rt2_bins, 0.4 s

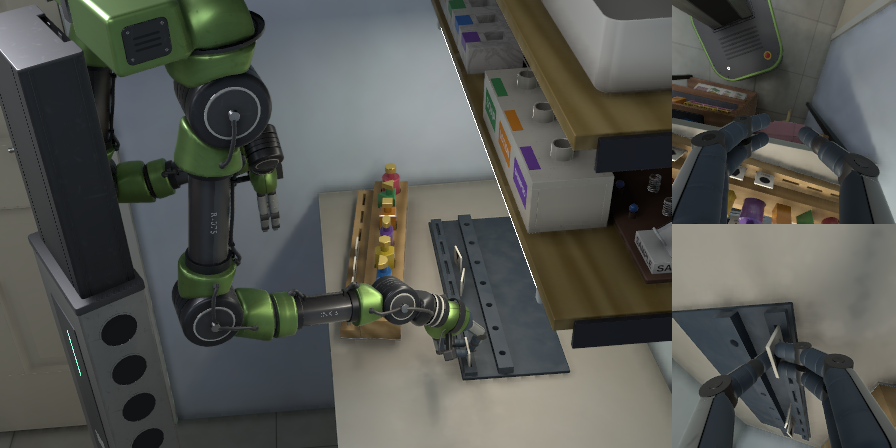R 477 -300 845, 40 8 -91, -78 56 -30, 0, tips 0 -17 146, 12 -1 140, -12 -1 141. L 329 192 939, 0 0 -100, 37 93 0, 31, tips 0 25 146, 12 -23 147, -12 -24 147. Base. Camera -389 -1303 2108, 41 70 -59, 84 -54 -5

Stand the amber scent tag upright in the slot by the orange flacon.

0 123 160 162 124 129 124 255 128 122 130 128 130 128 128 131 129 128 128 128 128 128 128 191 128 128 128 128 128 128 128 128 128 128 128 128
